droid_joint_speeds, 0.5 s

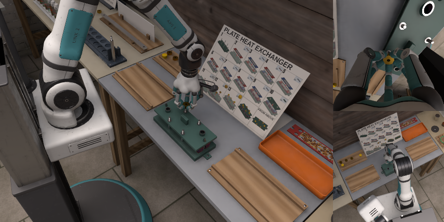R joints 1 17 126 0 37 -165, 477 -9 111, 0 0 -100, -96 29 0, 22, tips 0 -19 147, 18 -6 147, 12 15 146, -10 15 147, -18 -6 146. Torso joints 667. Base. Camera 50 -701 886, 31 63 -71, 90 -43 2

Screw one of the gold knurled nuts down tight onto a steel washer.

[0.00, 0.03, 0.00, -0.01, -0.02, 0.01, 0.96, 0.000, 0.000, 0.000, 0.000, 0.000, 0.000, 0.000, 0.000, 0.000, 0.000, 0.000, 0.000, 0.000, 0.000, 0.000, 0.000, 0.000, 0.000, 0.000]
